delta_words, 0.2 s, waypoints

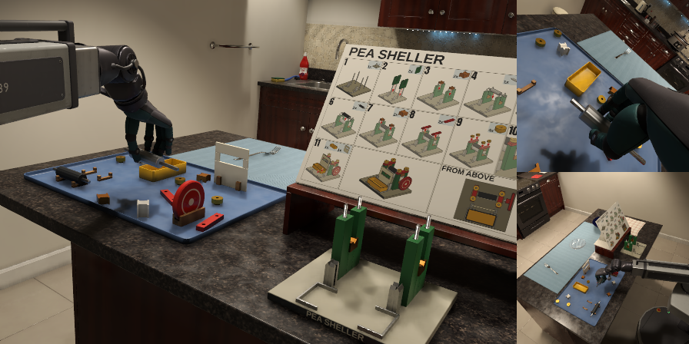R -231 280 1000, -6 100 3, 49 0 87, 19, tips 17 32 121, 22 66 123, 4 65 123, -13 65 119, -27 80 106. Base. Camera 381, 2 29 96, 100 -7 0

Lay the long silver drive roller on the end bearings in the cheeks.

R right 45 up 17 near 34 cw 1 close 15t502532484i499483496m500487495r500496499l500500500
